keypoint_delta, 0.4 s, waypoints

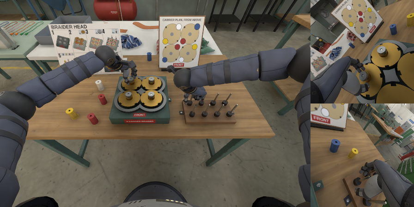R 182 501 422, 0 100 0, 85 0 53, 44, tips 15 17 124, 24 76 126, 7 77 125, -10 41 66, -22 40 59. L -132 461 529, 0 100 0, -38 0 -92, 40, tips 15 -19 124, 23 -75 125, 6 -74 125, -10 -40 66, -21 -39 59. Base. Head 0 52. Camera 571, 0 78 62, 100 0 0

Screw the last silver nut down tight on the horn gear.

R500500500496501498504501503t499499500m500500500r500500500l500500500 L500500500503500508497500493t500495500i500504500m500504500r500500500l501500499 B500500500
